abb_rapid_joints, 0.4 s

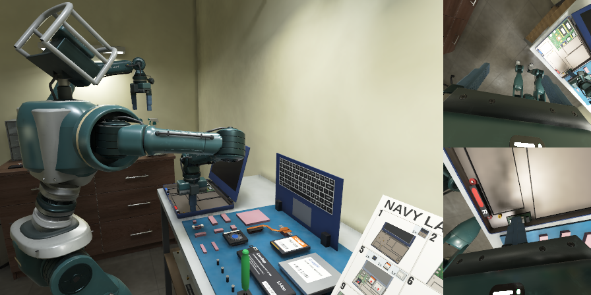R joints 85 49 -110 118 -105 71 12, 370 -191 29, 0 -1 -100, 87 -50 1, 0. L joints 141 37 -124 81 -52 98 -146, 471 249 407, 0 0 -100, 0 -100 0, 110. Torso joints 410. Base. Camera -309 -879 490, 76 61 -21, 62 -78 -1
T_ROB_R: MoveAbsJ [85.1,49.3,-109.9,118.4,-105.0,71.4,12.3], vmax, fine, tool0;
T_ROB_R: g_MoveTo 0.0;
T_ROB_L: MoveAbsJ [141.4,37.2,-123.8,80.8,-52.1,98.3,-145.6], vmax, fine, tool0;
T_ROB_L: g_MoveTo 110.0;
Set_torso [409.6];
Set_base [0.0,0.0,0.0];

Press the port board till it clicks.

T_ROB_R: MoveAbsJ [82.9,48.9,-110.5,116.6,-106.6,69.2,11.7], vmax, fine, tool0;
T_ROB_R: g_MoveTo 0.3;
T_ROB_L: MoveAbsJ [141.0,36.8,-123.8,80.1,-52.1,98.3,-145.9], vmax, fine, tool0;
